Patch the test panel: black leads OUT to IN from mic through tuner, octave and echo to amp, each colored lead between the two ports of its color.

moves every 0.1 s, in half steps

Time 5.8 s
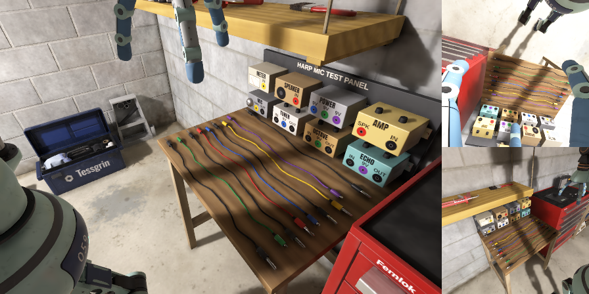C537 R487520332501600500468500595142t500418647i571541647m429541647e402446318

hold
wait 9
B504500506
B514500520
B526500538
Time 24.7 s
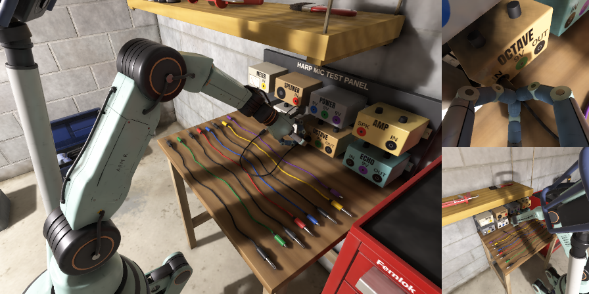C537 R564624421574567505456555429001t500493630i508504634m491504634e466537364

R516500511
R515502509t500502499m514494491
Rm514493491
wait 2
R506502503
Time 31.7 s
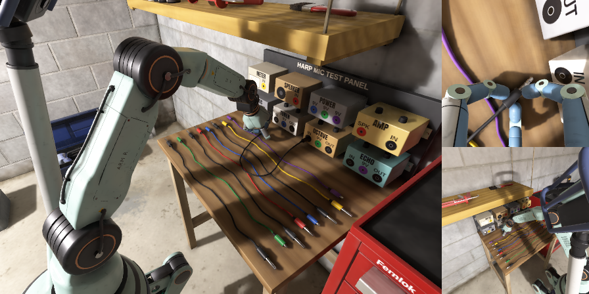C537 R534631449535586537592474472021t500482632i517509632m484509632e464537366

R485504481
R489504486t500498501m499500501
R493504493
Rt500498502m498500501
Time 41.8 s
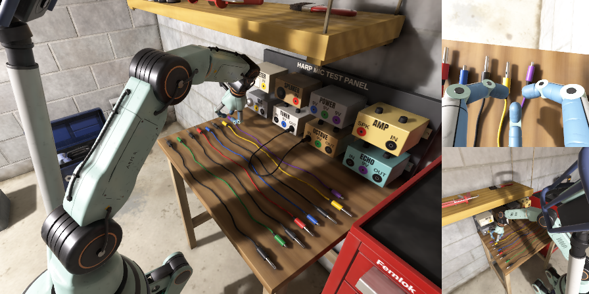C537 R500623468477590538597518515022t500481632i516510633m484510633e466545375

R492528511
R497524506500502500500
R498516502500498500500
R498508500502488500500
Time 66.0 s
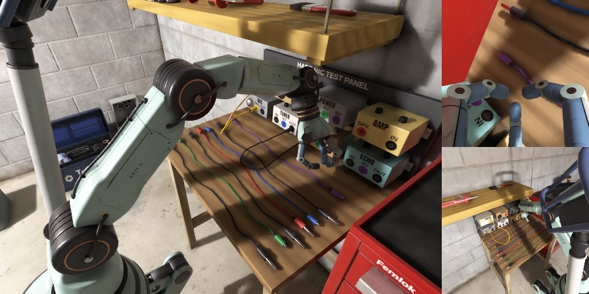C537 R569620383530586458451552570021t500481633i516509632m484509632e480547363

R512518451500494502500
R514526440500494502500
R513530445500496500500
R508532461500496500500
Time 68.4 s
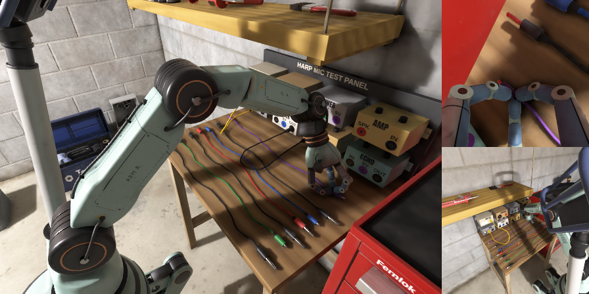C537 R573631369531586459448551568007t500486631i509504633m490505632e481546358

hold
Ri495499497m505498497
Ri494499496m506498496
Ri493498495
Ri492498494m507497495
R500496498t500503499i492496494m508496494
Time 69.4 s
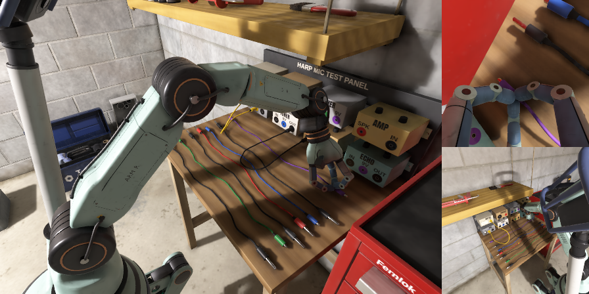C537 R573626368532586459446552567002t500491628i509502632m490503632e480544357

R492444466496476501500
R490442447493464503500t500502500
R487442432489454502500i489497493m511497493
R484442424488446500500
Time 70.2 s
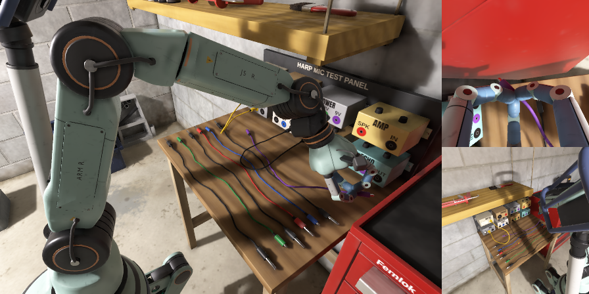C537 R568602340556579475420559505002t500491629i508502633m491502633e453523340

R495482485474448495500
R500504520474450495500
R506524554474452497500
R511540580473452495500
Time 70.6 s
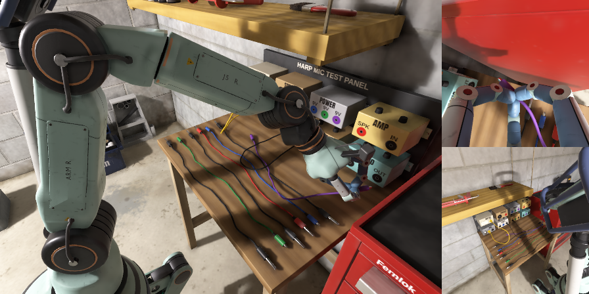C537 R568601344567573484428559463002t500491629i508502633m491502633e448521339

R515548589473452495500
R518550587473452495500
R524550576475458493500
R529548563479466494500
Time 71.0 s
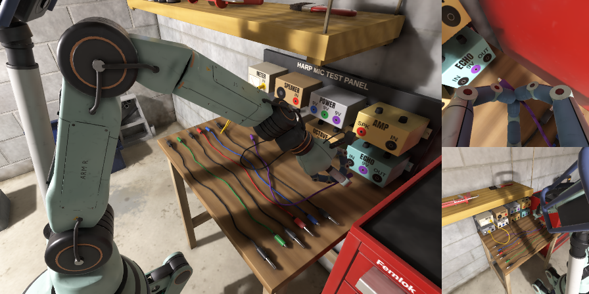C537 R573612362574567493449550430002t500491629i508502633m491502633e456525343

R535544552485474495500
R539536538493486497500
R539532530
R534526523500498500500
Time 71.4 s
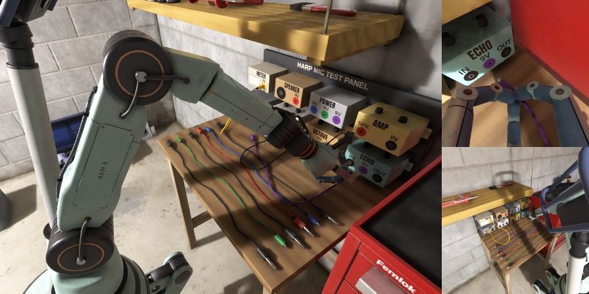C537 R581620372576565497459545421002t500491629i508502633m491502633e466531347

R527520518
R520514512
R511506506
hold
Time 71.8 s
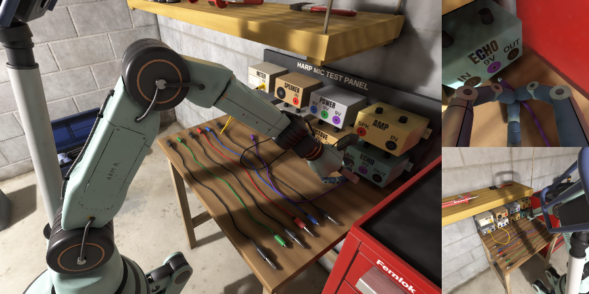C537 R585624375576565498459545421002t500491629i508502633m491502633e471534350

hold
hold
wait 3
R506502501500506498500
R509502504503510494500
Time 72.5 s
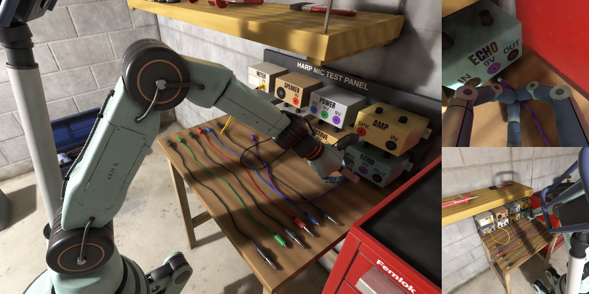C537 R586624375576564497458546422002t500491629i508502633m491502633e471535350

R513502509503512494500
R517502509503512494500
R517502509503508496500
R515500509
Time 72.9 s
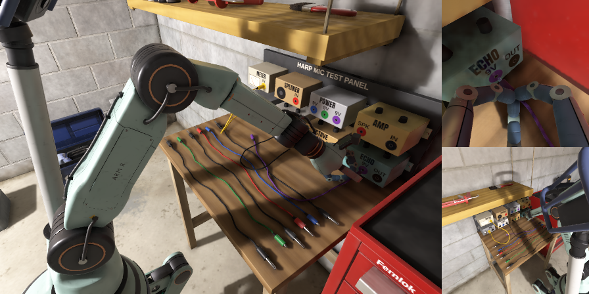C537 R589624377578562492454549426002t500491629i508502633m491502633e474537352

R513500509
R513500509
R515500509
R518500512
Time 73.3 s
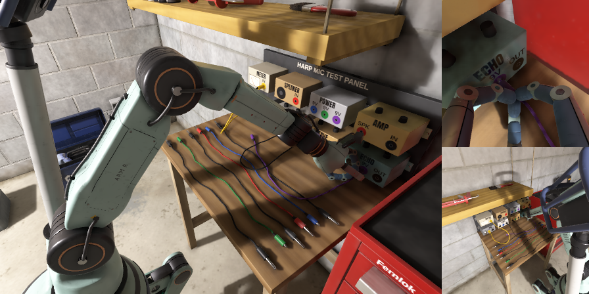C537 R591624378578562492454549426002t500492629i508503633m491504633e476539353

R520500514
R520500514
R524502515t500501500i488494492m512494492
R524504515
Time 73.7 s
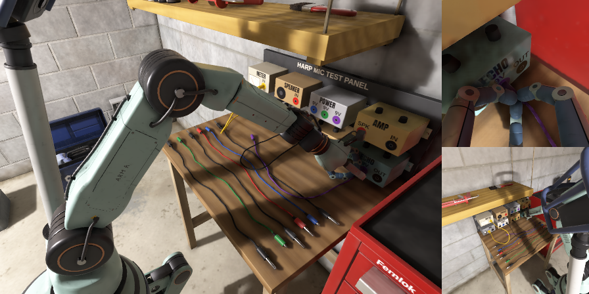C537 R592623379578562492453549426003t500494628i509506633m490507633e477540354

hold
Ri488491492
hold
hold
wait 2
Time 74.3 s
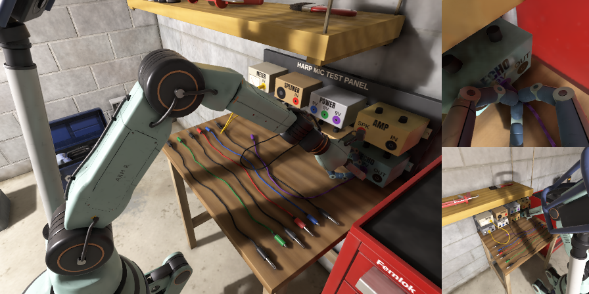C537 R593623379579561492454550426003t500495628i509508633m490508633e477540354

R504504503
hold
R507504503
hold
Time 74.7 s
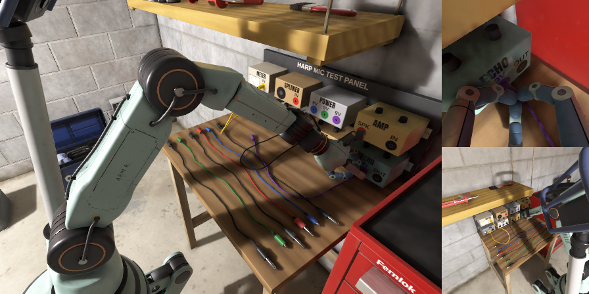C537 R592624379578562492454549426002t500494629i509505633m490506633e476539353

hold
R507504503
R506506503i488493492m512493493
R502506500t500497501i493496494m507496495
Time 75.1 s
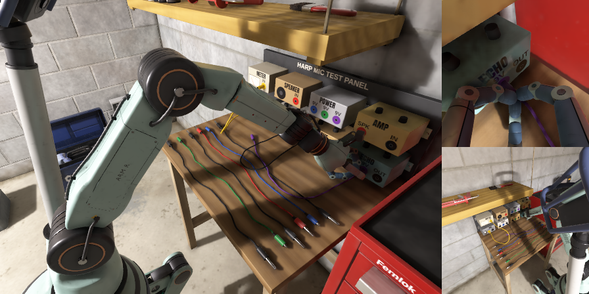C537 R592624379578562492454549426002t500493629i509504633m491504633e476539353

R498506498t500492503i501501497m499501498
R496504497t500489504i507505499m493505500
R494502497t500489504i508507500m492507500
R494498497t500490504i508507501
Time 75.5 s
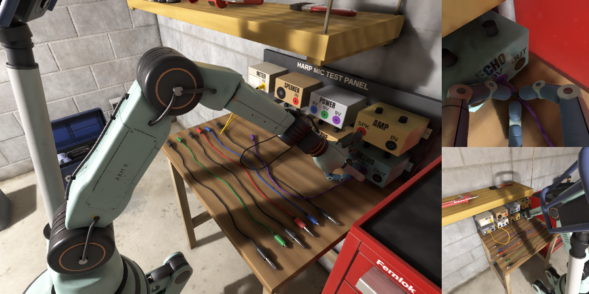C537 R591624378578562492454549426018t500482632i515508632m485509632e476539353

R492494498t500494501m495503500
R486488497t500495500i504503500m496502500
R478486496t500496499i504502500m495502500
R469480494t500489502i514507506m486508506
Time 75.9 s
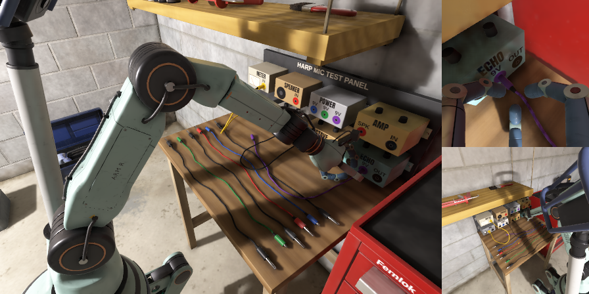C537 R587622378578562492454549426031t500476632i520512632m480511632e473536352

R460474488t500485510i520511515m480512515
R453468481t500481513i517510513m483510513
R450466476i510506508
R451468478506504501500m497502502
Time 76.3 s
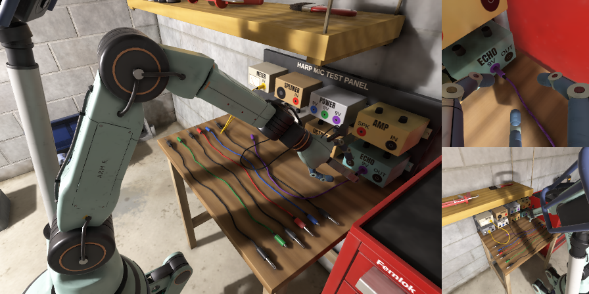C537 R577615373578562493454550427072t500457645i539523646m461522646e463529348

R452470483514508503500
R456478496527516507500
R459486510540526512500t500486500i496497495m504497496
R464496528554538517500t500498501
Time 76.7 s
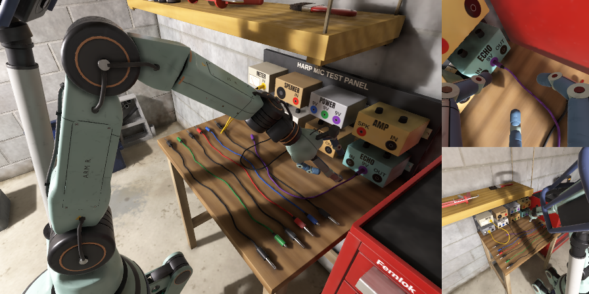C537 R567610374574568497441562449074t500450646i537521645m463521645e454524344

R468504539563548520500t500506497i495497494m505497494
R469508545567552523500t500505500i496498494m504498494
R467508546566554525500t500505499i496498494m504498494
R466508548564558529500t500506494i496498494m504498494
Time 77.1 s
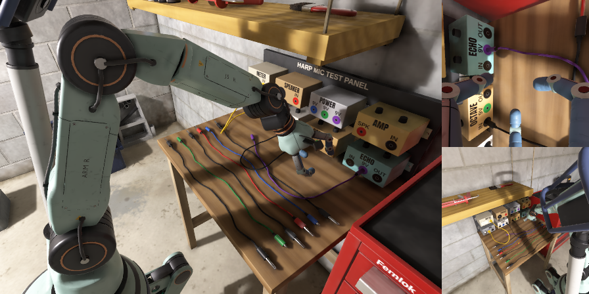C537 R560612384561579507421560510061t500456645i531518637m469518638e453523343

R464510550561560530500t500507494i496498494m504498494
R463510552559562534500t500505494i496498496m504498496
R463508554556562535500t500505495i496497498m504498498
R463510554552562537500t500504495i496497499m504497499
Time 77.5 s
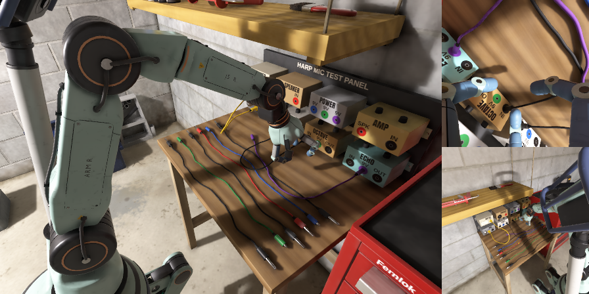C537 R551614396545587518429523567048t500464637i527515632m473516633e454524345

R461510554548564538500t500504495i496498500m505497500
R463510554545566541500t500503496i496498500m505497500
R463510554542566545500t500504498i496498500m504498500
R464510550540566546500t500504499i496498500m505497500
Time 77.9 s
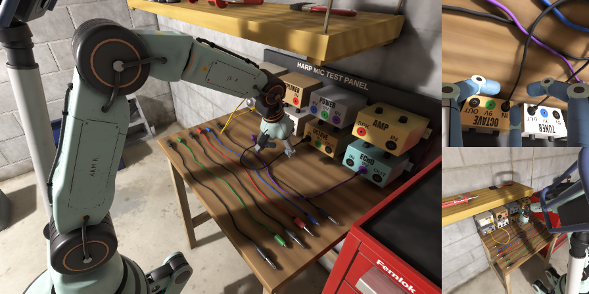C537 R542617408528591530471479593038t500469633i522513632m478512633e456525347

R467510546536568548500t500504500i496498500m505497500
R471508543531568549500i496498500
R474508540529566550500t500506500i496498500m505497500
R477508534526566554500i496498500m505497500
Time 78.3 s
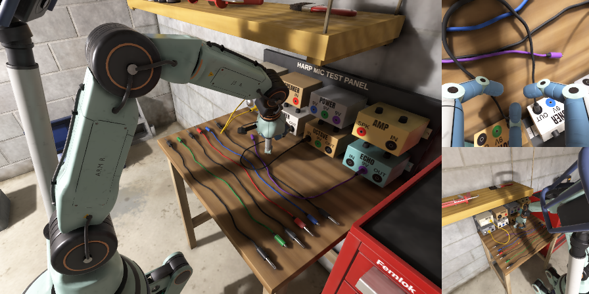C537 R535619417512591541533458585027t500474633i518510632m484509633e459528349

R480506529522564555500t500505500i496498500m505497500
R483506525518556552500t500505500i496497500m505497500
R486504522514548543500t500505500i496497500m505497500
R489504516508534532500t500505500i496497500
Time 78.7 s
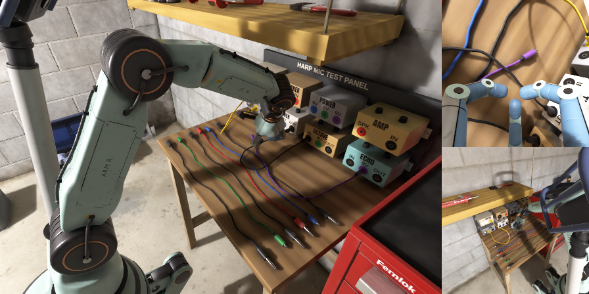C537 R531620423498587550576469557015t500480633i513507633m489506633e464530351

R492502511506522522500t500505500i496498500
R497502504502510511500t500505500i496498500
Rt500505500
R500500500500500500500t500505500
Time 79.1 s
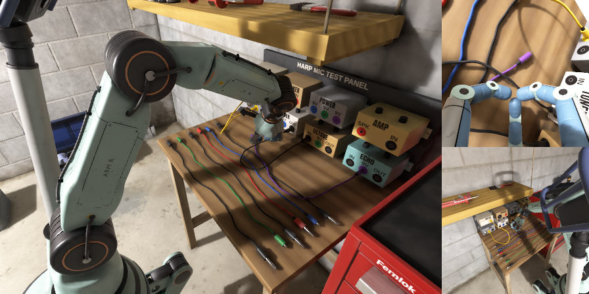C537 R530620424495586551582474552007t500486633i509505633m491505633e465531351

Rt500501499i499499499m501499499
R500500502t500503500i499500500m501500500
R494504511t500502498i496498498m504498497
R488508522t500505497i493496496m507496495
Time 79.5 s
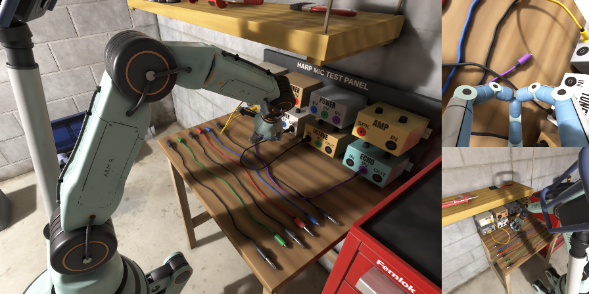C537 R529620426495586551582474551002t500489632i507504632m493504632e465531352

R480514539t500501500i501500500m499500500
R476518550t500494501i507505501m493505501
R474522548t500491501i510506501m491507501
R481522537t500492501i508505501m492505501
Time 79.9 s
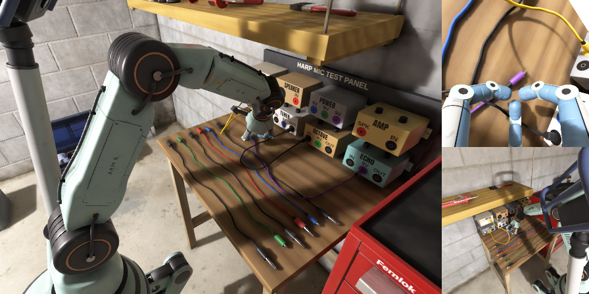C537 R524624435495586551582474552015t500484632i513508632m487508632e465533355

R488524522
R494524511
R499520504
R500518502
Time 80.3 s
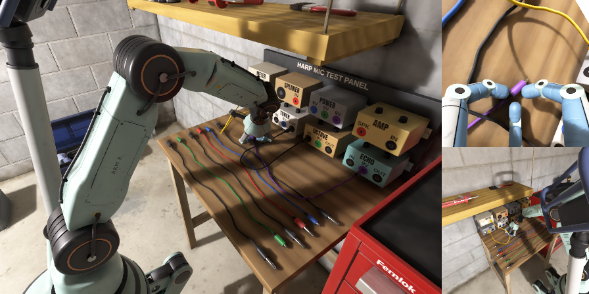C537 R523629438495586551582474551021t500481633i516509633m484509633e466534358

R500514500
R500508500
hold
R498502500
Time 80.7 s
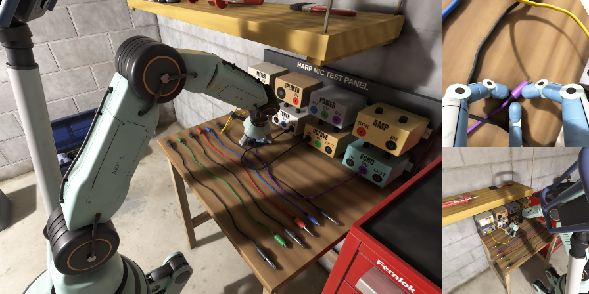C537 R523631438495586551582474551021t500481633i516509633m484509633e467535358

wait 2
R500502500t500499500
R500504500t500505500i495497500m504497500
hold
Rm504497500
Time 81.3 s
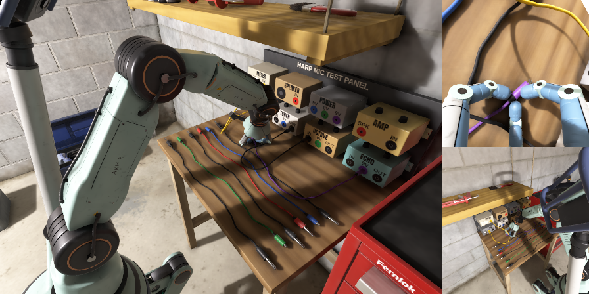C537 R523631438495586551582474551015t500485632i514508633m487508633e467535358

Rt500504500i499500500m504497500
Rt500504500i501500500m504497500
Rt500504500m504497500
Rt500504500m500500499
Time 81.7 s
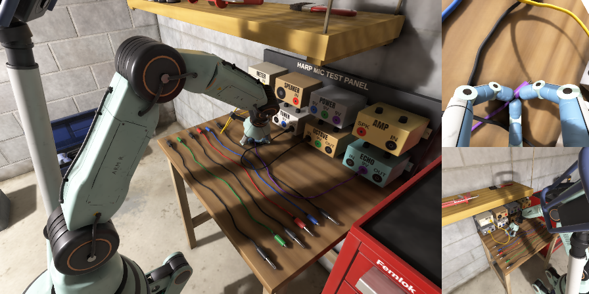C537 R523631437495586551582474551009t500489633i514507632m490506633e467535358

Rt500501499i497499499m503498498
Rt500503497i494497497m506496496
hold
hold
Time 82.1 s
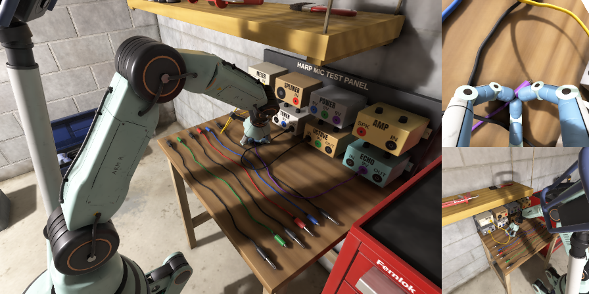C537 R523631438495586551582474551006t500490632i511506630m491506633e467535358

R500498500t500504498i497498499m505496496
R500494500i497498499m505496495
R501484494t500505497m506495495
R500474488t500506496i497498499m507494494
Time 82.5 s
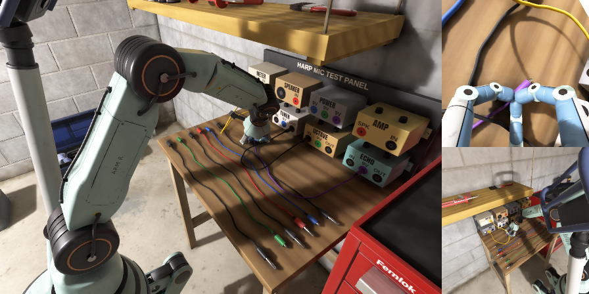C537 R523629437495586551582474551003t500490632i507504628m492506633e466534357

R500462480t500506496i497499499m508494494
R497454473t500507496i497498499m509493493
R494450468
R488448465
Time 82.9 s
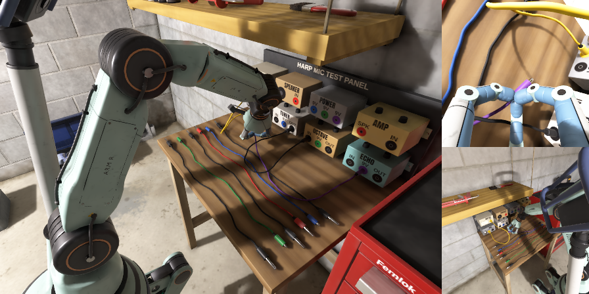C537 R522620431495586551582474551002t500491633i506503629m492507633e462530353

R477452461500502500500t500507495i496498498m509492492
R463458460500504502500
R443464460502506502500
R426474459502508502500
